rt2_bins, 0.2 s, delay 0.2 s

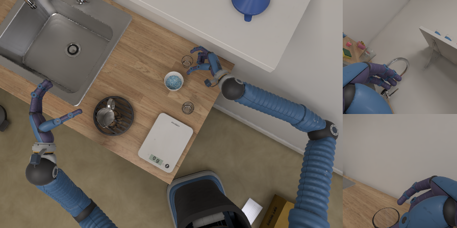R 862 -110 58, 44 65 -62, 89 -42 18, 51, tips 15 -5 142, 15 88 142, 7 34 81, -9 31 71. L 770 358 330, 56 -83 3, -83 -56 -2, 116, tips 15 27 139, 23 -111 142, 6 -111 142, -11 -111 137. Camera 531 71 1039, 13 -3 -99, -28 -96 0

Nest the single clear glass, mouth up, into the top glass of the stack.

0 130 131 126 128 128 128 161 127 130 128 128 127 128 128 128 128 128 128 128 128 128 128 128 128 128 0 128 128 128 128 128 128 128 128 128 128 128 128
